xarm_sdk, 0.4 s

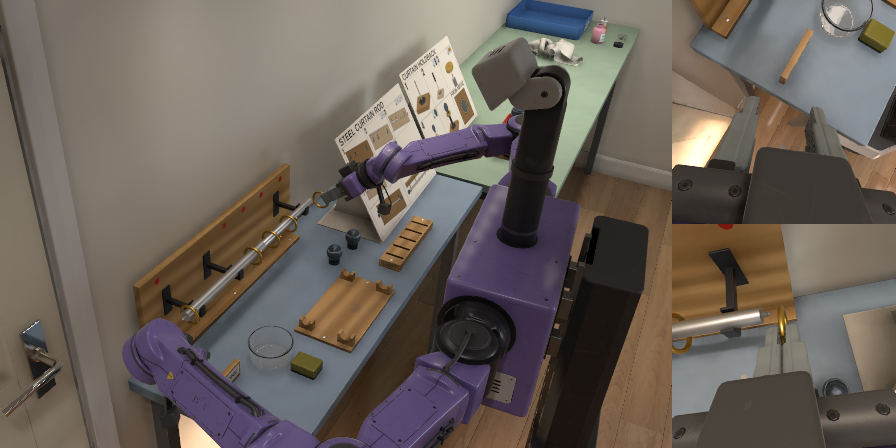R 528 -327 167, 75 -6 -66, -8 -100 0, 5. L 512 318 175, 17 -59 -79, -96 -27 0, 45. Base. Camera -23 1049 1073, 30 -78 -55, -92 -38 4
right.set_servo_cartesian([528.5, -326.7, 167.0, -179.7, -49.0, -5.1])
right.set_gripper_position(47)
left.set_servo_cartesian([512.4, 317.9, 174.6, -180.0, -37.6, -74.4])
left.set_gripper_position(406)
base.move(0.0, 0.0, 0.0)

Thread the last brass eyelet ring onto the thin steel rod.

right.set_servo_cartesian([547.9, -328.1, 167.5, -179.9, -49.8, -4.8])
right.set_gripper_position(2)
left.set_servo_cartesian([512.3, 318.1, 174.5, -180.0, -37.6, -74.4])
